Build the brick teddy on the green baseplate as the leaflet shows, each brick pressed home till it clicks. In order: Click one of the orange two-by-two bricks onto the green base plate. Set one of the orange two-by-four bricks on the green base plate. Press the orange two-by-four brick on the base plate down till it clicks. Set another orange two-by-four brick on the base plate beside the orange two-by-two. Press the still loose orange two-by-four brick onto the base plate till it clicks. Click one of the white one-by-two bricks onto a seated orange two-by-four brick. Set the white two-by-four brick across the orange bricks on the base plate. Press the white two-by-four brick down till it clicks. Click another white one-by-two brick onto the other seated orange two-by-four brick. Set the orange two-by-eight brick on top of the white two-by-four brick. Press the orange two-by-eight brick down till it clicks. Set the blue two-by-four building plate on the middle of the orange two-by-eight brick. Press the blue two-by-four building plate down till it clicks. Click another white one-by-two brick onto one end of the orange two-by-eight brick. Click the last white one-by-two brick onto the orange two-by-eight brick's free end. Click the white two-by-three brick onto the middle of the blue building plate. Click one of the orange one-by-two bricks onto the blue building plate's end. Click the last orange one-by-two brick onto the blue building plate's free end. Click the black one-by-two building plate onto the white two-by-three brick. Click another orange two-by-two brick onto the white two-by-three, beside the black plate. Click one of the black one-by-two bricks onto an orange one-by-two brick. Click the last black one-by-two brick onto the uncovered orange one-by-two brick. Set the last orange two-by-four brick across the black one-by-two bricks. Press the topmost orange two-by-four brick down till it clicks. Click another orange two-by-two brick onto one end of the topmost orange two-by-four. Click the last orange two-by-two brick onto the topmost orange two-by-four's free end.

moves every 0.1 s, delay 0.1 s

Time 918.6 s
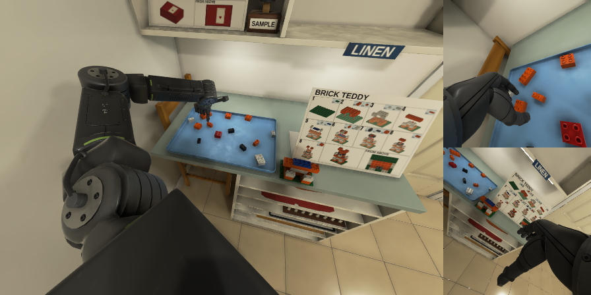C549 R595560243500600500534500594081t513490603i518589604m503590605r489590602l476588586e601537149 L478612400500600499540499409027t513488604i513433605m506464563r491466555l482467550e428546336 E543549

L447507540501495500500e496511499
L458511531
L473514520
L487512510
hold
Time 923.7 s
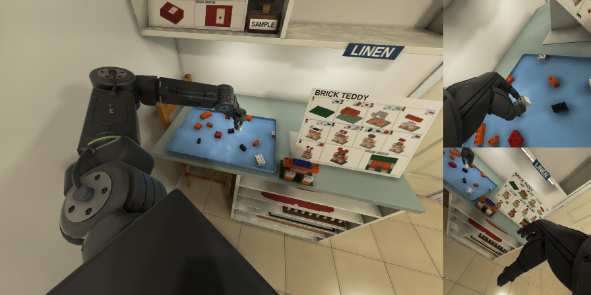C549 R595561243500600500534500594081t513490603i518589604m503590605r489590602l476588586e601537149 L522608374500600500435500424004t513472604i513450605m506462553r492466548l482466544e434547339 E543549

L564493456499540500500
L564493456499539500500
L564493457500538499500
L564493457500537499500
L563495457499535499500e561500503
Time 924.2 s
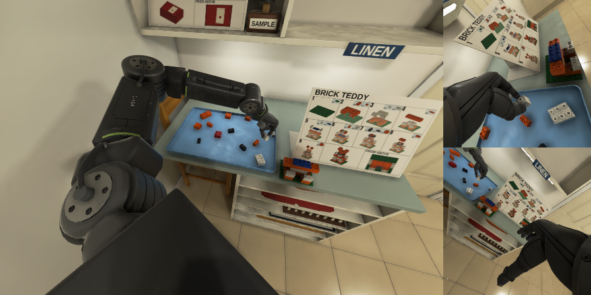C549 R595561243500600500534500594081t513490603i518589604m503590605r489590602l476588586e600537149 L548604356499600500404499471004t513472604i513450605m506462553r492465547l482465543e453542344 E543549

L563495456499533499500
L564496456499531499500
L564497456500529499500
L561499458500521499500e564512486
L555502462500513499500e558509483
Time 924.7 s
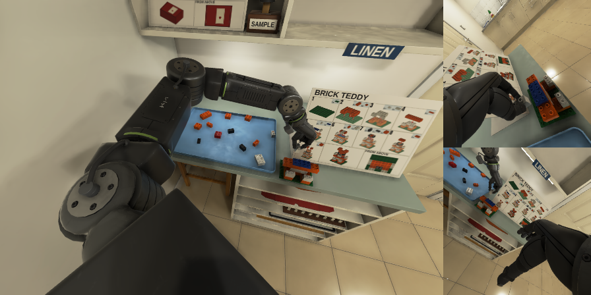C549 R595561243500600500534500594081t513490603i518589604m503590605r489590602l476588586e600537149 L575603339499600500402499518004t513472604i513450605m506462553r492465547l482465543e479545343 E543549

L540508471499506499500e544508485
L525513481
L511511491
L504506497
hold
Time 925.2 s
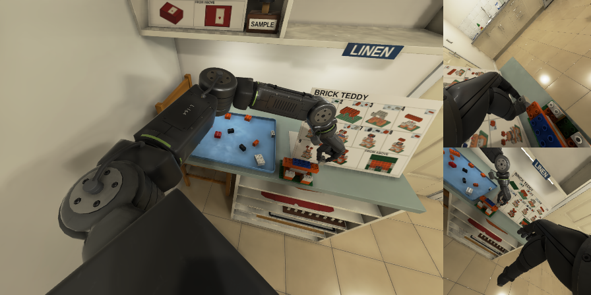C549 R595561243500600500534500594081t513490603i518589604m503590605r489590602l476588586e600537149 L591606328499600499405499530004t513472604i513450605m506462553r492465547l482465543e496548338 E543549

hold
hold
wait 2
L497499500
L497499501
hold
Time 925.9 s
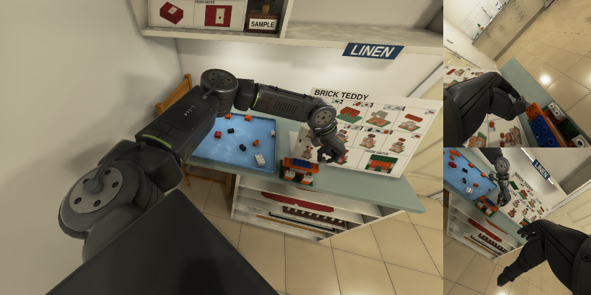C549 R595561243500600500534500594081t513490603i518589604m503590605r489590602l476588586e600537149 L591607327500600499404500529004t513472604i513450605m506462553r492465547l482465543e497549338 E543549

L498500500
L498500500
hold
hold
L499505499500499498500
L499511499500497497500
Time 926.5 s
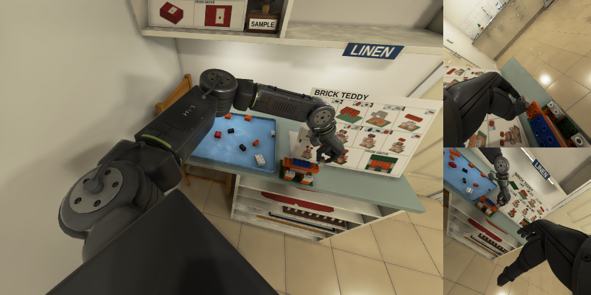C549 R595561243500600500534500594081t513490603i518589604m503590605r489590602l476588586e600537149 L591607328500600499404500529004t513472604i513450605m506462553r492465547l482465543e496549338 E543549

L499515499
L498514500500498498500
L498511500
L498509500
L499505500
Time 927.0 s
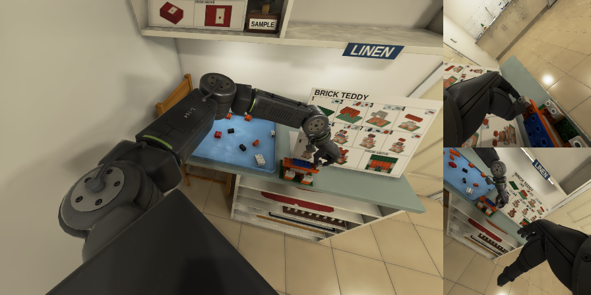C549 R595561243500600500534500594081t513490603i518589604m503590605r489590602l476588586e600537149 L591612327503600499404503527004t513472604i513450605m506462553r492465547l482465543e495551339 E543549

hold
Lt505471486r499499499
hold
hold
L499498500
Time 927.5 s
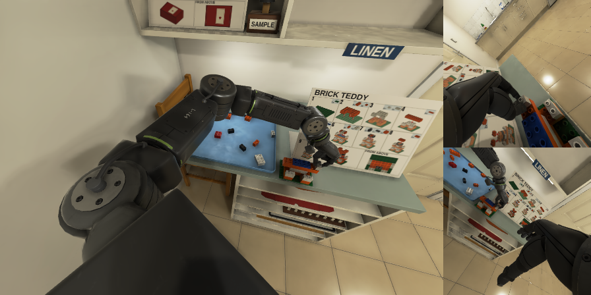C549 R595561243500600500534500594081t513490603i518589604m503590605r489590602l476588586e600537149 L591613328503600499404503527004t513472604i513450605m506462553r491464547l482465543e496552339 E543549

L499496500
L499497500500501500500
L500499499
L499501499
L499502499
